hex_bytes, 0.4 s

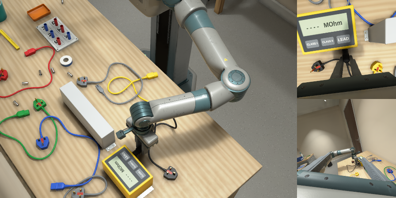R -189 866 1085, 48 16 -86, -82 44 -37, 128. L -7 1313 636, 0 100 0, -63 0 77, 24. Camera 2156, 1 83 55, 100 -1 0

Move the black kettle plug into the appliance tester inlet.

8008007FF80080080000082D7F97FE800800801FFF
